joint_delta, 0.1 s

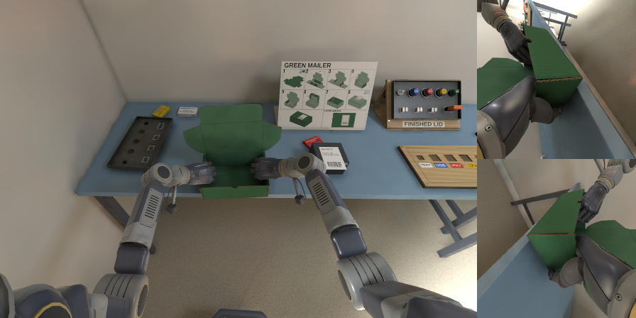R joints 11 34 -28 55 57 -54 -114, 626 -61 832, 62 5 -78, -12 99 -3, 22, tips 15 29 123, 21 65 125, 4 67 125, -13 64 121, -27 66 109. L joints 21 22 -19 67 50 -55 -115, 602 168 821, 63 8 -77, -13 99 0, 5, tips 15 -41 123, 21 -61 124, 3 -61 125, -13 -61 122, -27 -63 109. Torso joints 644. Base. Camera 109 3 1503, 65 4 -75, 6 -100 0

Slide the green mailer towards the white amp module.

R500497501500502505496496t500501500i500497501m500496500r500495500l500495500 L505488503495519513460495t502487495i500503499m500505498r500503499l500500500 B500500500
